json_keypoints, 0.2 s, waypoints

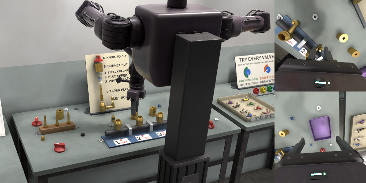R 395 -386 173, 0 0 -100, -10 -100 0, 110. L 322 5 96, 0 0 -100, 69 -73 0, 27. Base. Camera -1121 741 896, 82 -42 -40, -43 -90 6
{"right": {"points": [395.4, -385.7, 293.5, 401.4, -321.1, 173.4, 388.7, -450.5, 173.6]}, "left": {"points": [321.8, 4.4, 215.6, 338.1, -12.5, 95.6, 305.5, 21.9, 95.7]}, "base": [0.0, 0.0, 0.000]}

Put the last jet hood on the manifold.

{"right": {"points": [395.3, -385.7, 293.6, 401.4, -321.2, 173.4, 388.7, -450.6, 173.7]}, "left": {"points": [322.3, 10.4, 228.1, 342.8, -7.5, 108.2, 302.3, 27.5, 107.9]}, "base": [0.2, 0.1, 0.000]}
